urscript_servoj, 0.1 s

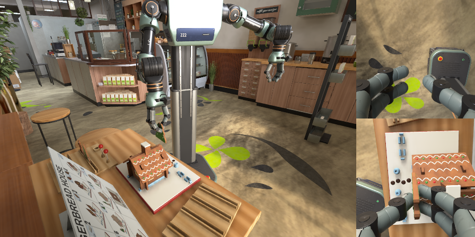R joints 17 12 91 14 -99 64, 538 -302 228, 15 3 -99, 44 -90 4, 0, tips 0 -9 145, 12 9 147, -12 9 146. L joints -13 72 128 68 -90 125, 351 381 332, 0 0 -100, -1 -100 0, 17, tips 0 18 146, 12 -17 147, -12 -17 146. Torso joints 891. Base. Camera 1146 -394 546, -88 24 -42, 27 96 -2
servoj([0.3024, 0.2128, 1.5827, 0.2471, -1.7327, 1.1238]) # right
rq_move(254) # right
set_thumb([0.000, -0.009, 0.145]) # right
set_index([0.012, 0.009, 0.147]) # right
set_middle([-0.012, 0.009, 0.146]) # right
servoj([-0.2303, 1.2513, 2.2348, 1.1789, -1.5779, 2.1902]) # left
rq_move(220) # left
set_thumb([0.000, 0.018, 0.146]) # left
set_index([0.012, -0.017, 0.147]) # left
set_middle([-0.012, -0.017, 0.146]) # left
set_torso([0.891])
set_base([0.000, 0.000, 0.0000])

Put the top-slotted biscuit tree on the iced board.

servoj([0.3729, 0.0936, 1.4261, 0.1234, -1.6312, 1.1127]) # right
set_thumb([0.000, 0.004, 0.140]) # right
set_index([0.012, -0.001, 0.142]) # right
set_middle([-0.012, -0.001, 0.142]) # right
servoj([-0.2311, 1.2528, 2.2358, 1.1800, -1.5762, 2.1915]) # left
rq_move(218) # left
set_thumb([0.000, 0.019, 0.146]) # left
set_index([0.012, -0.017, 0.146]) # left
